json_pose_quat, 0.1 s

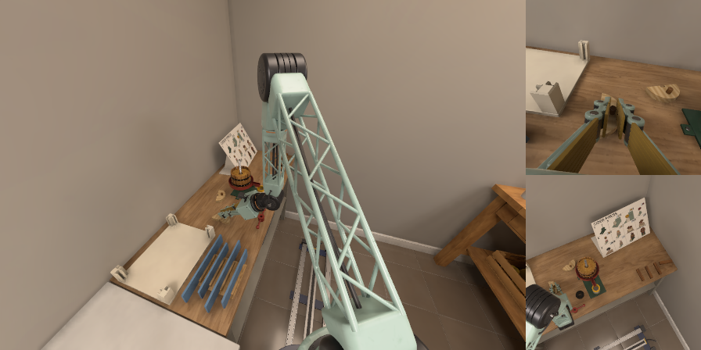R 762 154 868, 51 64 -57, 78 -62 0, 12. Base. Head -20 36. Camera 62 180 1601, 76 -28 -58, -34 -94 0
{"arm": {"position": [0.762, 0.154, 0.868], "rotation": [0.200, -0.799, -0.386, -0.416], "gripper": 0.012}, "base": [0.000, 0.000, 0.000], "head": [-0.351, 0.621]}

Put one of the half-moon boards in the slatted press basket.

{"arm": {"position": [0.763, 0.152, 0.878], "gripper": 0.000}}
